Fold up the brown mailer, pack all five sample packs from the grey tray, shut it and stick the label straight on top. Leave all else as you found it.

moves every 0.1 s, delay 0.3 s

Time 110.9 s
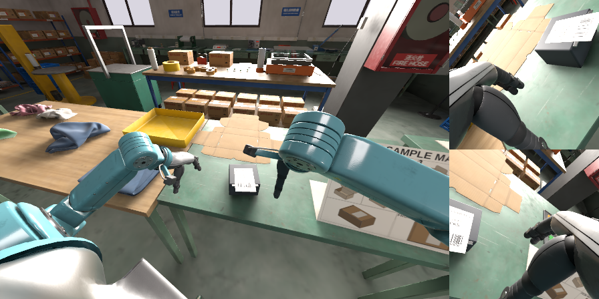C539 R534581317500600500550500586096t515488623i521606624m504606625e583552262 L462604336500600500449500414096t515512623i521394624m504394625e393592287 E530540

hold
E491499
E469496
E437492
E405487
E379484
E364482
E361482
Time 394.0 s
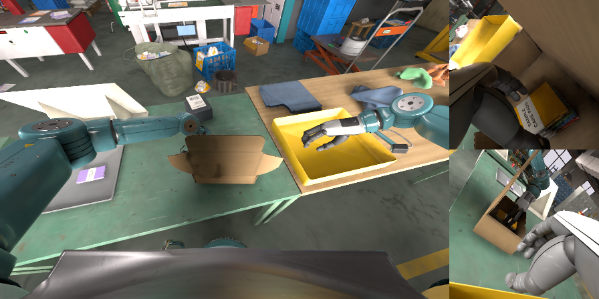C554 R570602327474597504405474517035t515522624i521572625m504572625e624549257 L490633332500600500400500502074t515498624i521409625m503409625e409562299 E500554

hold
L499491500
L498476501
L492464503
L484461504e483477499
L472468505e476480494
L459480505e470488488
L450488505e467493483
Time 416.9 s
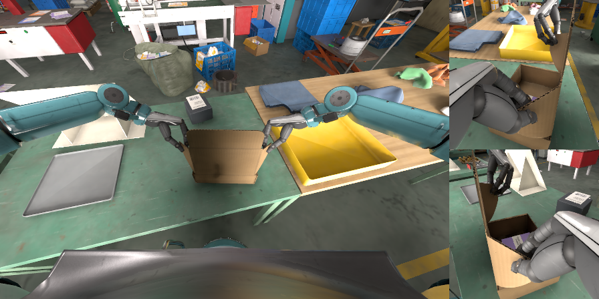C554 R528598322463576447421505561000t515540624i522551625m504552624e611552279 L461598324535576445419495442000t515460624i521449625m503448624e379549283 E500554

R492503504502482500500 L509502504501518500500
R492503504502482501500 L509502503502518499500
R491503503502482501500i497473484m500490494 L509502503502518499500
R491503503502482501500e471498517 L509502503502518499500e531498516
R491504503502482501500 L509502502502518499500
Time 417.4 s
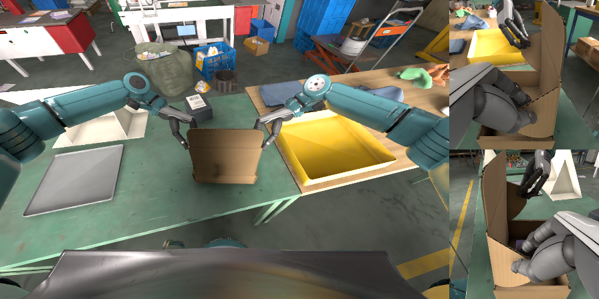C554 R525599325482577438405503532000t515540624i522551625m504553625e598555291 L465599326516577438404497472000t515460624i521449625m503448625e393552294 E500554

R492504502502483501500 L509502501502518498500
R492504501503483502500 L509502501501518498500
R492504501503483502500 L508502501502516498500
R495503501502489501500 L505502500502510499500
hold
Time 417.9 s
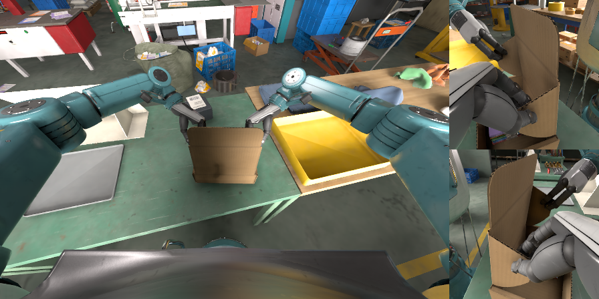C554 R521599326499577437400498499000t515540624i521551625m502552624e582555300 L469599327498578437400502505000t515460624i521449625m503448625e409553302 E500554

hold
hold
R500503501
R500507505t503531484i498477488m503491496 L499505505501500499500t503469484i498522489m502509495
R500512513502501502500t501525489i498481491m502494497 L498511513502499497500t502476489i498517492m501507496
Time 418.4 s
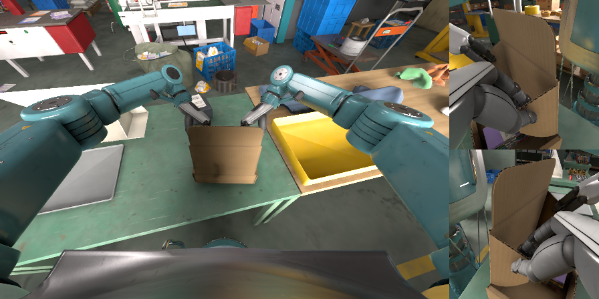C554 R519599326507579439402496483000t515540624i521551625m502552624e574555303 L471599327490579439402504521000t515460624i521449625m503448625e418553305 E500554

R500518517503502504500t500520492i498484493m502495498 L498516517502498496500t501480492i498515494m501505497
R501521517503503503500t500517493i499486494m500497498 L498519517502497497500t501483494i499512495m500504498
R504521515503506500500t500516494i497489495 L497520515503494500500t501485495i501510496
R506520512503511496500t498515494m500499499 L495520512503490504500t502486495i503509496m500502499
R506517508503511494500t498515495i495490496 L495516508502490505500t501487495m500501499
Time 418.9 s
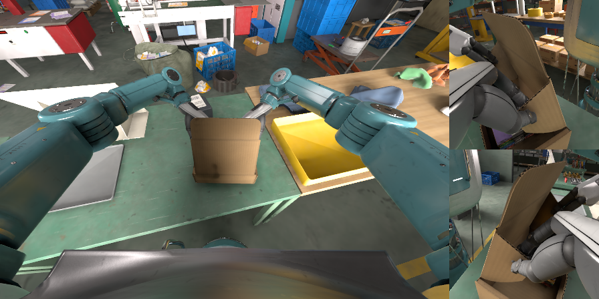C554 R518604332502580440401492485000t516539624i525550625m505553625e569557303 L470604332495580440402508519000t514460624i517449625m504448625e423555305 E500554

R504509504t500514495i498491496 L496508504501494503500t500487495i499509496
Rt501513495 L498503501501498501500t500488496
Rt501513496i499492497m500499500 Li499508497m500501500
Lt500489496
Rt500506498i499496498
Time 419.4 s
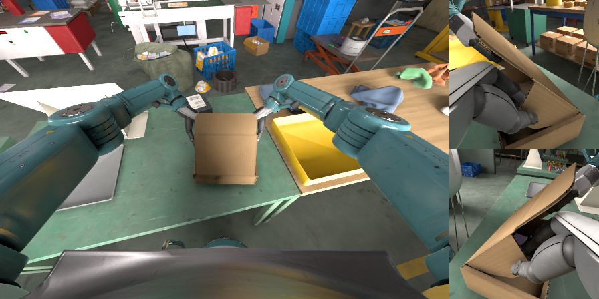C554 R520610336498582442400496498000t514538625i521550625m505553625e568559303 L469610337500581442400504506000t516461624i521448625m504448624e425557305 E500554

Rt500499500i500499500m500500499
Ri500501500m500501500
R500502500t500499500i500502500m500502500
Rt500499499i500503499m500503500
Rt500498500m500504500
Rt500493499i500511500m500509500
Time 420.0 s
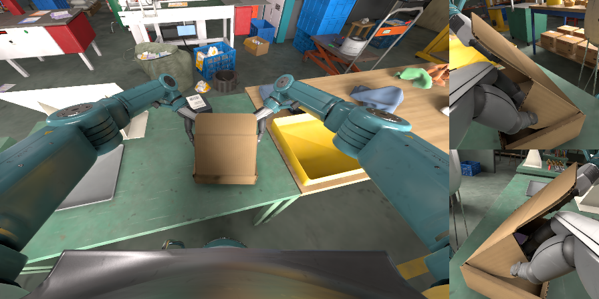C554 R520610336498582443400497498001t514536625i521551626m505553625e568559303 L469611337500582442400503506000t515462624i521448625m504448625e424557304 E500554

Rt501487499i500515500m500513500
Rt501481498i500519500m500517500
Rt501481499i500519500m500518500
Rt500484500i500518500m500517500
Rt500492501
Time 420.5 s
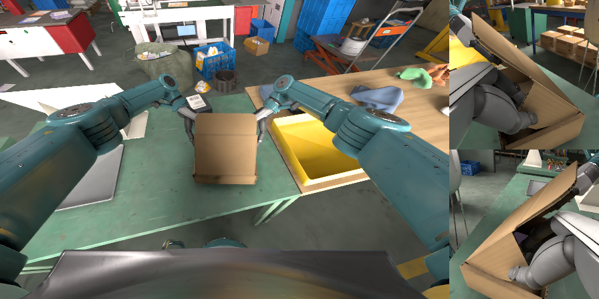C554 R520611336499582443400497498019t514528624i521562625m504563625e568559303 L469611337500582442400503506000t516461624i521448625m504448625e424557304 E500554

Ri500506500
hold
hold
hold
hold
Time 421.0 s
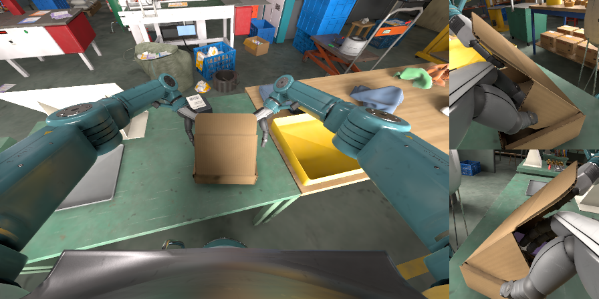C554 R520611336499582443400497498062t515508624i521585625m504585625e568559303 L469611337500582442400503506000t516461624i521448625m504448625e424557304 E500554

hold
R500500510504500500500
R501499527511500500500
R512498531516500499500
R531497518517500499500e536490496 Lt499489496
R548496506516500500500e562492487
R554496499515500500500e564494480
R544493497513503499500e555495477
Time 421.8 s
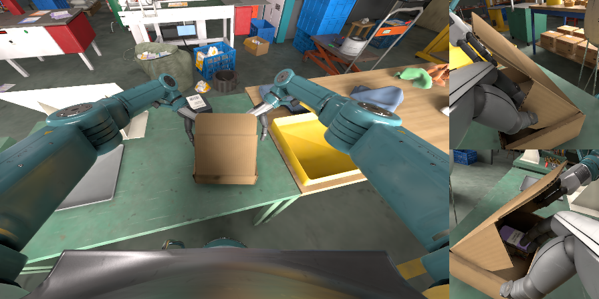C554 R522611345499589455400497497062t515508624i521585625m504585625e564556304 L469611337500582442400504506000t516461624i521448625m504448625e424557304 E500554

R527487495510509499500e547491477
R512481494508514498500
R504479493507516498500
R500478493507517498500
R499477493507517499500
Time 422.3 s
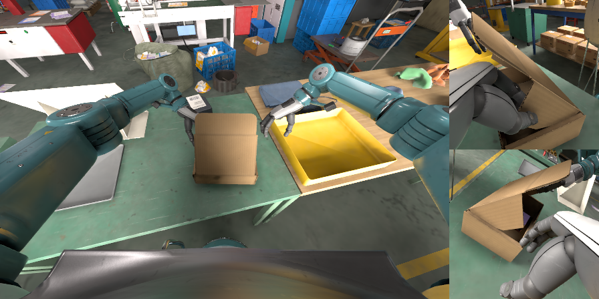C554 R544607346499598479400500503062t515508624i521585625m504585625e594552294 L469611337500582442400504506000t515462624i521448625m504448625e424557304 E500554

R498477493507517499500
R499478493507518498500
R496479492506518498500
R491479490504518499500
R487479489502518500500
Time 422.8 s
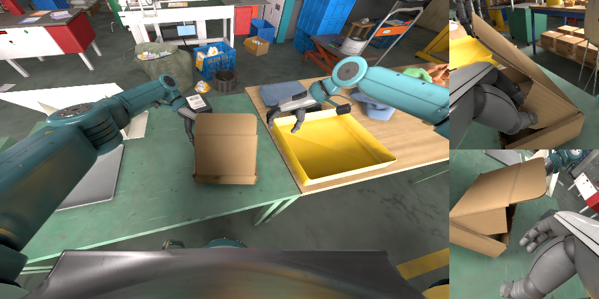C554 R545595343499600493406501534062t515508624i521585625m504585625e610545282 L469611337500582442400504505000t515462624i521448625m504448625e424557304 E500554

R485480488500519501500
R484480487499519501500
R484480487499519500500e497486504
R483481488500519500500
R483481488500520500500
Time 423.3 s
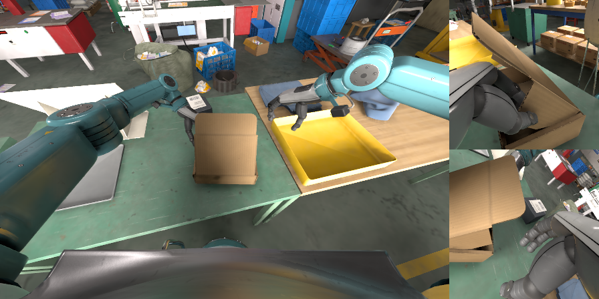C554 R540584338500600501423500564062t515508624i521585625m504585625e615539277 L469611337500582442400504506000t515462624i521448625m504448625e424557304 E500554

R478486489499520500500
R468494491500519501500
R460502493500519501500
R457506495499519500500e455493536 Li500507497m500499500
R456507495499519500500
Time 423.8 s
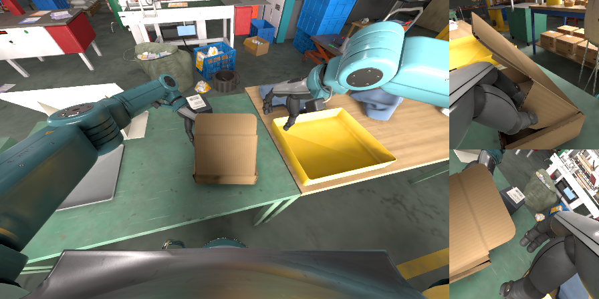C554 R530574332500600500451500587062t515508624i521585625m504585625e610532282 L469611337500582442400503506000t515462624i521448625m504448625e424557305 E500554

R456507495500519500500
R459508496500518500500 Lm500502498
R463509498500516500500
R473511504500512500500
R488513512
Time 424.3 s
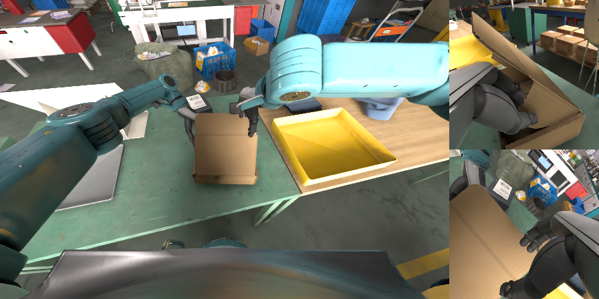C554 R508577328500600500485500599062t515508624i521585625m504585625e585530300 L469611337500582442400503506000t515461624i521448625m504447625e424557304 E500554

R498511514
R502506508e500501500
Re502497499
Rm499501501
R500500500
